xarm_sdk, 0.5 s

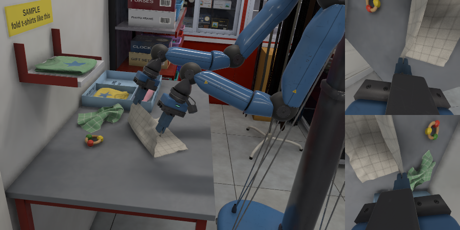R 673 -33 925, 37 21 -91, 79 45 42, 2. L 546 187 926, 39 17 -90, -79 -45 -42, 2. Base. Camera 457 1141 1443, 5 -90 -43, -99 -8 7
right.set_servo_cartesian([672.8, -32.6, 925.5, 154.9, -0.1, 119.9])
right.set_gripper_position(19)
left.set_servo_cartesian([545.7, 186.5, 925.9, -154.9, -2.7, -61.5])
left.set_gripper_position(19)
base.move(0.0, 0.0, 0.0)

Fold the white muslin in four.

right.set_servo_cartesian([641.1, -50.8, 904.9, 165.8, -0.2, 120.0])
right.set_gripper_position(0)
left.set_servo_cartesian([514.9, 168.8, 906.0, -165.9, -1.8, -60.6])
left.set_gripper_position(0)
base.move(0.1, -0.1, 0.0)
